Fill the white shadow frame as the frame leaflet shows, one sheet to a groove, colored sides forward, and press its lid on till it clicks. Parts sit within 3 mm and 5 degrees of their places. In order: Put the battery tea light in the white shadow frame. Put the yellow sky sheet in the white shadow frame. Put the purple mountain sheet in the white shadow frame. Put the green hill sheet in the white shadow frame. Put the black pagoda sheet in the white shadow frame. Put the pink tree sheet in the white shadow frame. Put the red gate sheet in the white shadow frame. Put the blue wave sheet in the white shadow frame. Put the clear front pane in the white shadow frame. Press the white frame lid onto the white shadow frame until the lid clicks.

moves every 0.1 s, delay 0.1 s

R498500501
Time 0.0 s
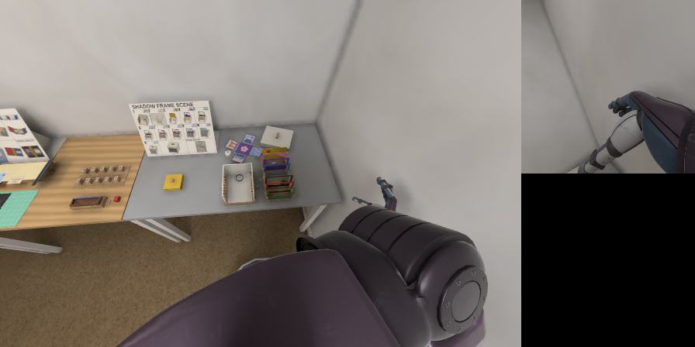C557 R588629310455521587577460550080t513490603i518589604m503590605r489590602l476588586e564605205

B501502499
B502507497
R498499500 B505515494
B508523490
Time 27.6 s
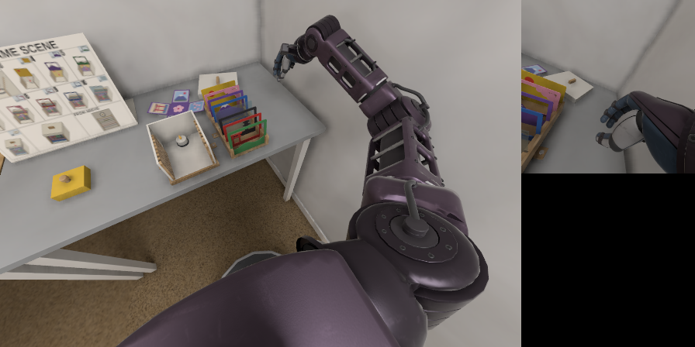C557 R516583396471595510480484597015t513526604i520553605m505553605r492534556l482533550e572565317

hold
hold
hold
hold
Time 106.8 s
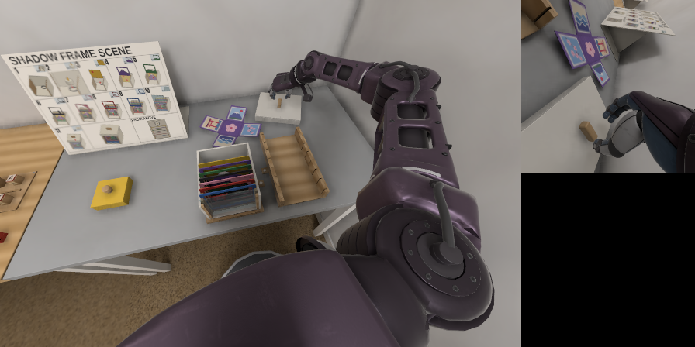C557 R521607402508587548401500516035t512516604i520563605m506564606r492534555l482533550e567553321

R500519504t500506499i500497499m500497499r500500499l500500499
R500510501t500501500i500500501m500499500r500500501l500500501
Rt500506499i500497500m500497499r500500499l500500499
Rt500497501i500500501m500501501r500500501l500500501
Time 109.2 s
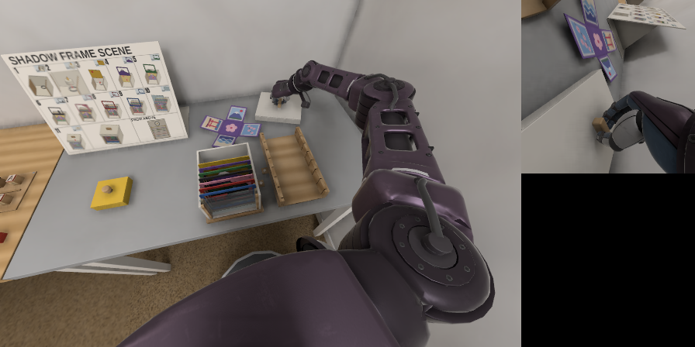C557 R521615405507587548401500515010t513527604i520550605m505550605r492534550l483533545e563558322

R496466491500503500500
R489462479500508500500t501511497i499494498m500495498r499501499l500501499
R483463465500513499500t501512497i499493498
R481468458500515500500t501514496i499492498m499494498
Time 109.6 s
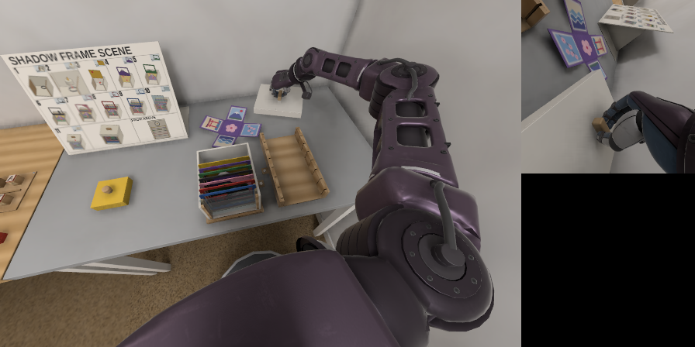C558 R520604402510587548402500520010t513527604i520550605m506550605r492534549l482534544e567549320

R478473454499516501500r500501499l500501499e516474488
R477474453499517501500m499494497e514489490
R477473452499519500500r500501499
R477472452500520500500
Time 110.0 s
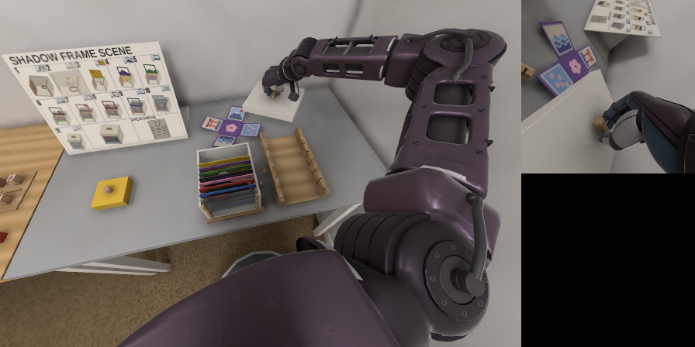C557 R512593385519588544408500539009t513528604i520550606m505550606r492535548l482535543e574538316

R476474451500520500500
R475477450500519500500
R474480449500519500500e474475507
R474484448499519500500e464464506
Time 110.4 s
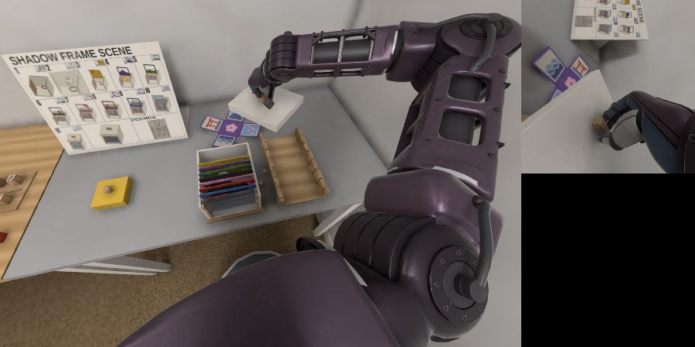C557 R503583367529587539421499562009t513528604i520550606m505550605r492536547l482535542e572533316

R474487447499520499500e453454503
R474491446499520499500e444449497
R474494446499520499500e433446489
R474497446499519499500e429448481
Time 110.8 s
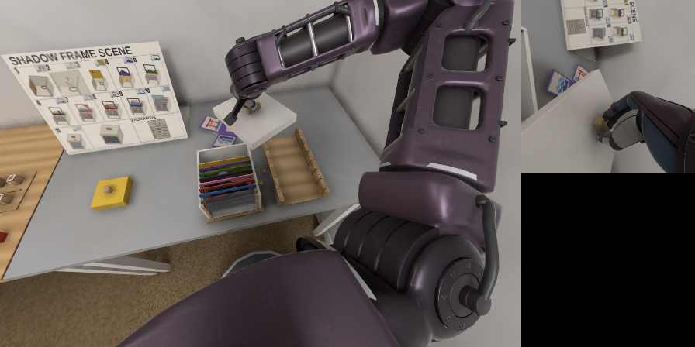C557 R494578346538588530439499579009t513528604i520549606m505550605r492536547l482535542e556516317

R474499446499519499500e425454473
R474501445499519499500e423459463
R475504447500519499500e426467456
R477508450500518499500e431476452
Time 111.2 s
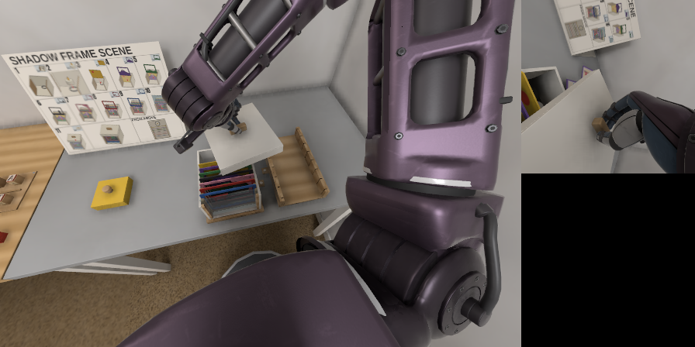C557 R486577328544588521458499591009t513528604i520549606m505550605r492536547l482535542e528498308

R481514459499514500500e445491466
R487519474499509500500e465507491
R494519489e482516510
R498512498499501500500
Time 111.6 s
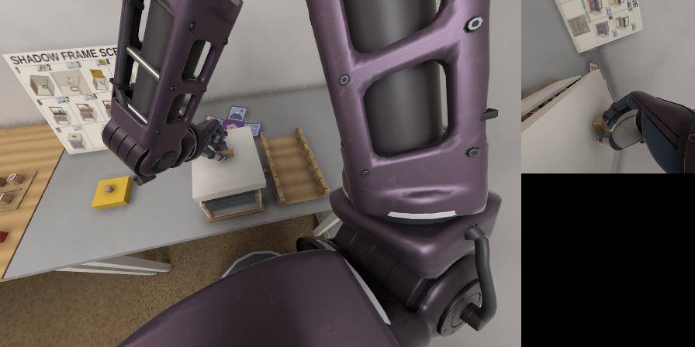C557 R478582311547587511479499598009t513528604i520549606m505550605r492536547l482535542e507493296

hold
hold
Ri498492497r500501500
hold
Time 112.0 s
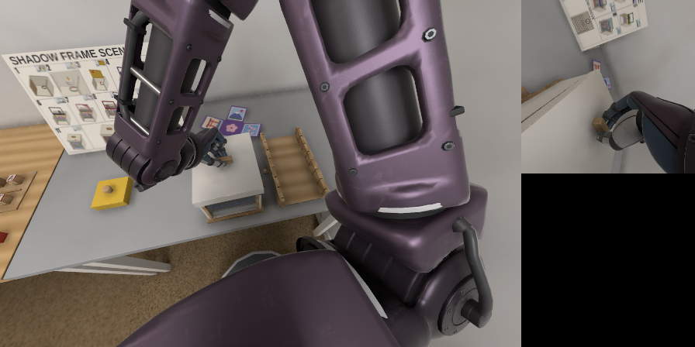C557 R477585310548587510480500598009t513528604i520549606m505550605r492536547l482535542e505496298

R500500499501500501500
R500500499501500502500
R499501499502500502500
R499501499502500502500
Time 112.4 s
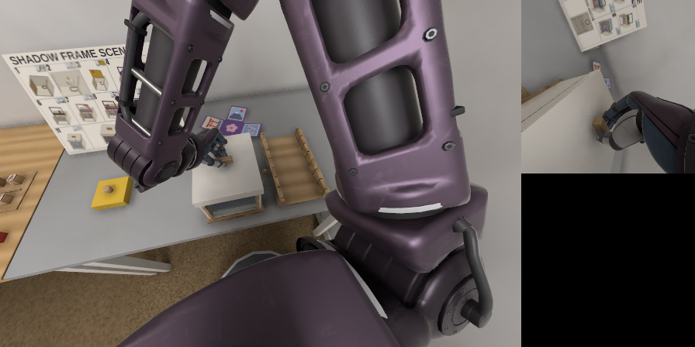C557 R477585310546588511480499598009t513528604i519549606m505550605r492536547l482535542e505496298

hold
R500500499501500501500
hold
hold
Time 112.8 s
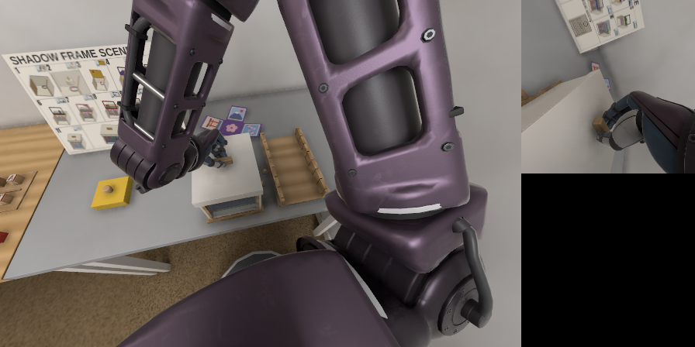C557 R477586310545589512480497598009t513528604i519549606m505550605r492536547l482535542e504496298

R499501500e501503504
R499503501e502506508
R499505500
R500506500
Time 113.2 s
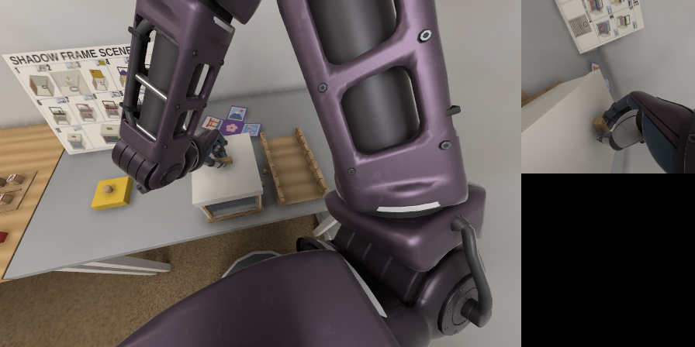C557 R477586310544589513480496598009t513528604i519549606m505550605r492536547l482535542e504497299

R499507499500499500500
R499508499e498509508
hold
R500502499
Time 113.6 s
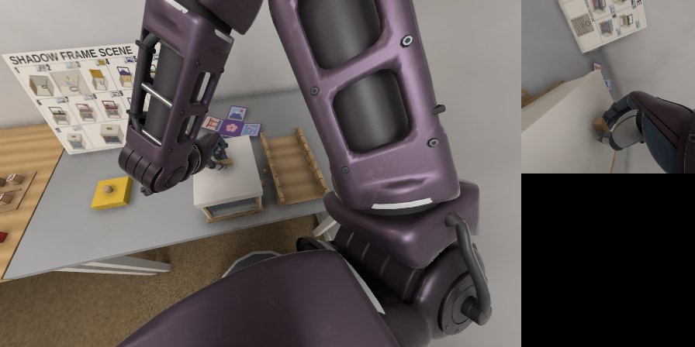C557 R477589310544589513479496598009t513528604i519549606m505550605r492536547l482535542e503500301

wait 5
R499501499
hold
Rm500495498
hold
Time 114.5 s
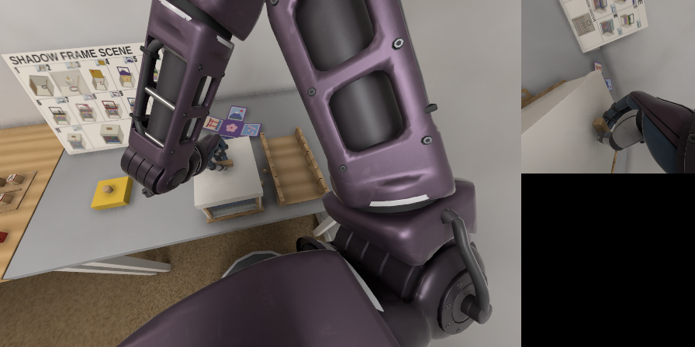C557 R477590310544589513479496598009t512528604i519549606m505550605r492536547l482535542e503501302

hold
R500504500
R500507500
R500510500
R500512500
R500512499m500494498
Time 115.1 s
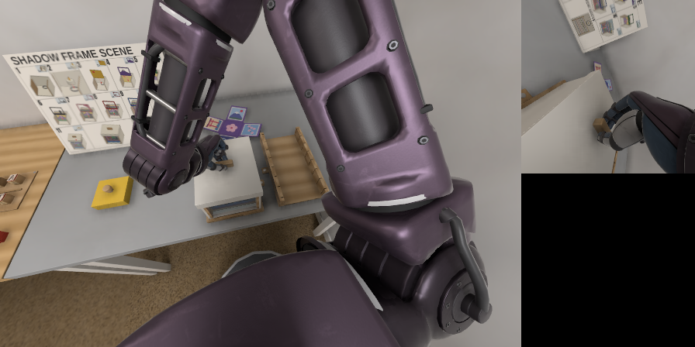C557 R476590311544589514479495598009t511528604i519549605m505550605r492536547l482535542e502502303

R500513499
R500512499
R501510500
R501505500
R501500499
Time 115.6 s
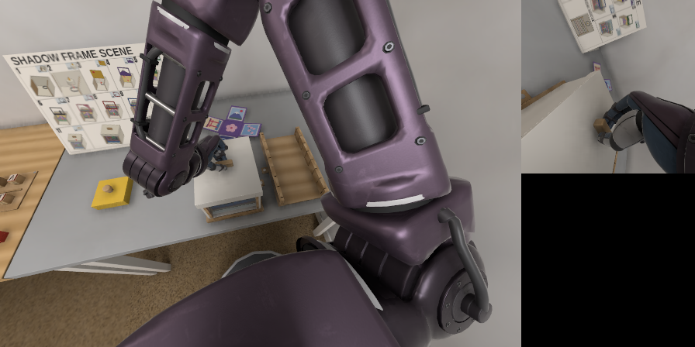C557 R476591311544589514479494598009t510527604i518549605m506549605r492536547l482535542e501502303

R500498499
R500497499
hold
hold
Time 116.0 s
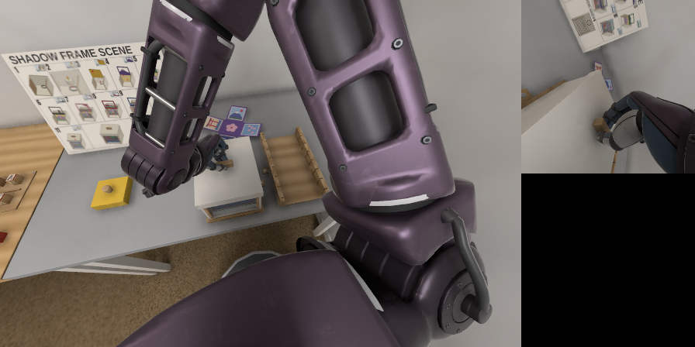C557 R477590310544589513479496598009t512527604i519549606m506550606r492536547l482535542e503501302

R499498499
hold
Rt501513496m499494497
hold
R500500499
Rt500507498i500496499m500497499
Rt500501500i500501500m501500500
Rt500498500i500502500m500502500
Rt500496500i500504500m500504500
Rt500490500i500511500m500511500r500500501l500499501
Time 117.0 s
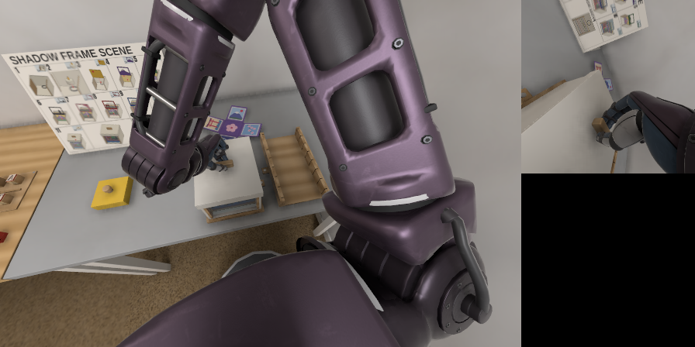C557 R477590310544589513479496598012t512526605i520551606m506551606r492536547l482535542e503501302

Rm500510500r500498505l500498504
Rt500495500i500507500m500506500r500499503l500499503
Rr500498505l501498503
Rr500499504l501499504
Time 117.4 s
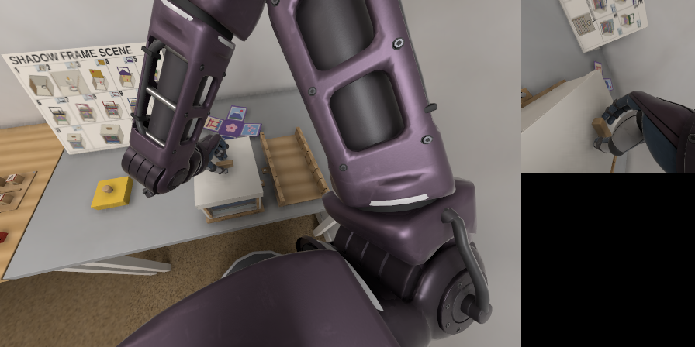C557 R477590310544589513479497598031t512517605i520561606m506561606r492535551l482534545e503501302

Ri500499500r500499504
R499499500r500500502
R499497500r500500501l500500501
R500490499l500500501e504491494
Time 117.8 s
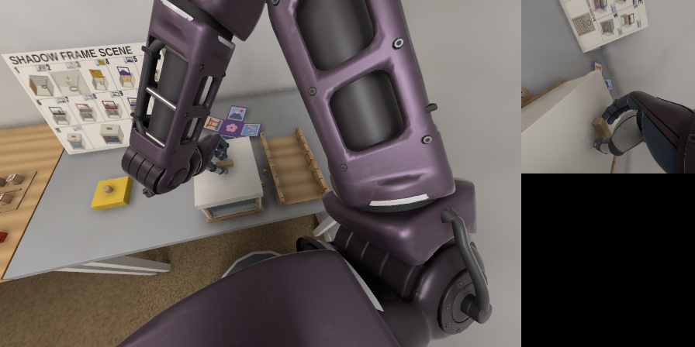C557 R477590310544589513479497598030t512518605i520561606m506561606r492534555l482532549e503501302

R500480497e508480485
R502469493t500490500i500511500m499511500e512469471
R503461487t500480500i500520500m499520500e516463462
R505457481i500518499e519462455
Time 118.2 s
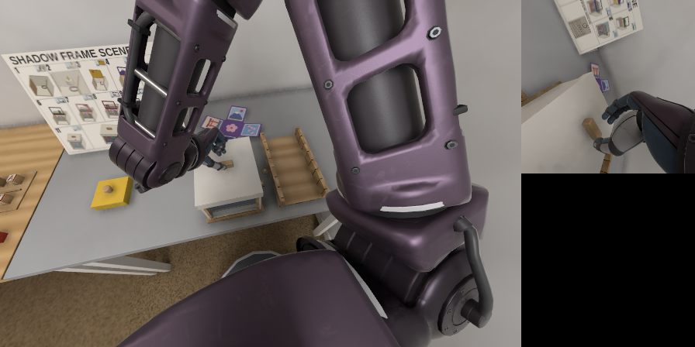C557 R477583309544589513479497598033t512516605i520562606m506563606r492534555l482532550e506494297

R507458476e523469461
R507464476e523478472
R506472480e519486483
R503482488e512492490
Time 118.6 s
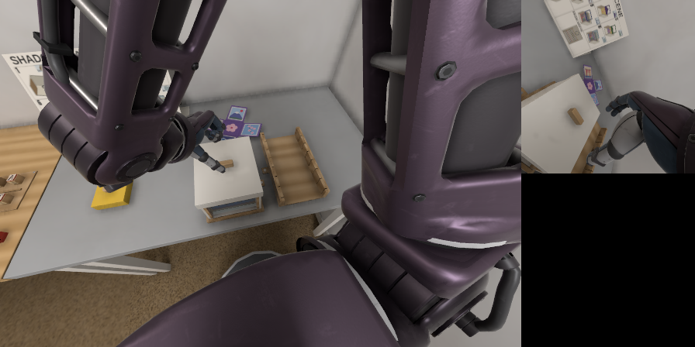C557 R479567302544589513479496598069t512498605i520580605m505580606r492534555l482532550e514482282

R501492494
hold
hold
hold
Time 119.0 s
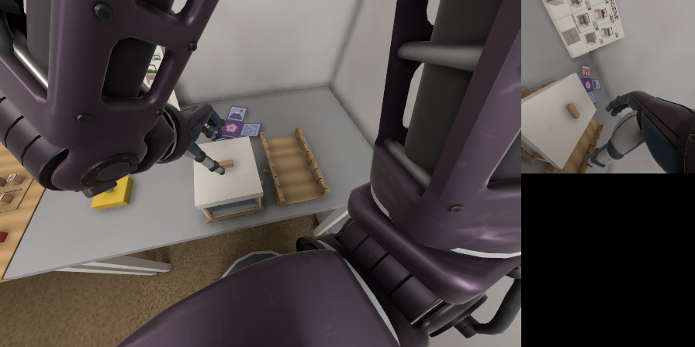C557 R480562298544589513479496598070t512498605i520580605m505581606r492534555l482532550e517480279

hold
R499500500
hold
hold
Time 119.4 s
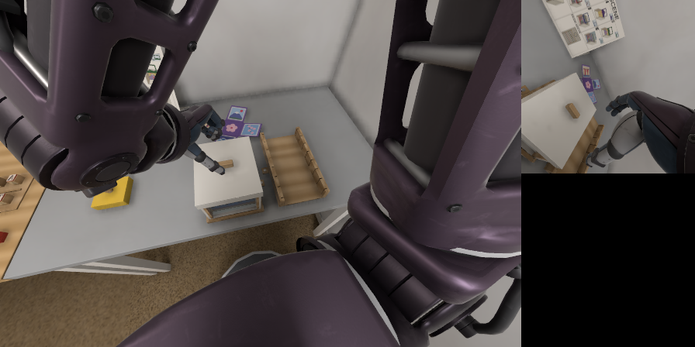C557 R480563298544589513479496598070t512498605i520580605m505581606r492534555l482532550e517480279

hold
hold
hold
hold
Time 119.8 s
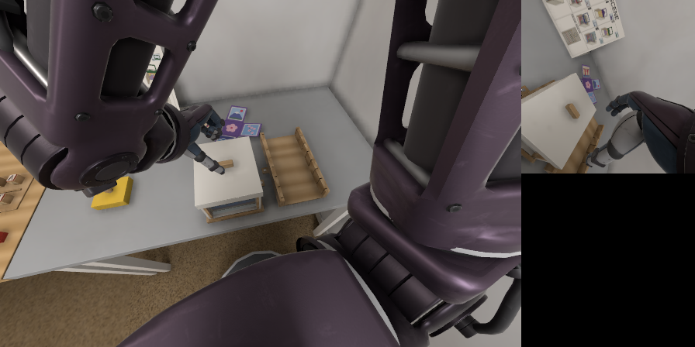C557 R480562298544589513479496598070t512498605i520580605m505581606r492534555l482532550e517480279

done
